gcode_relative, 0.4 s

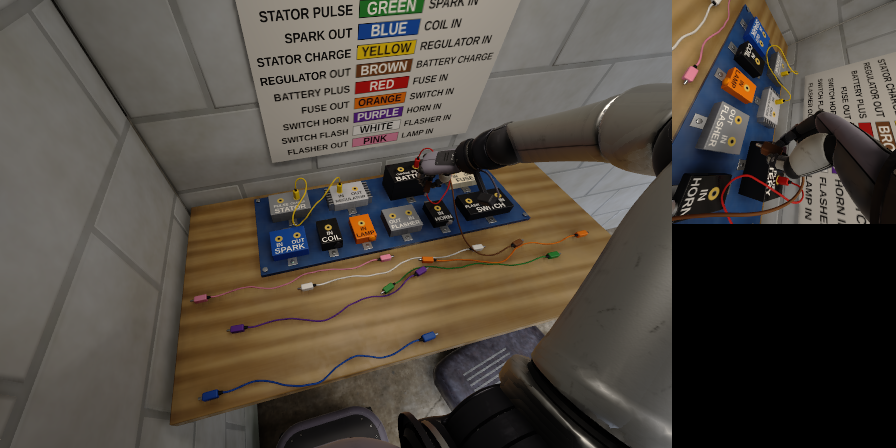R 533 -345 165, 31 -19 -93, 56 83 2, 3, tips 13 27 104, 14 49 105, 5 38 53, -9 36 47. Base. Head -14 52. Camera 124 -21 613, 60 -15 -78, -25 -97 0

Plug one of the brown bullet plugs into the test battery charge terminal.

G91 G1 X78.8 Y-0.1 Z-0.4 A-8.1 B-10.1 C-12.6 S0.0
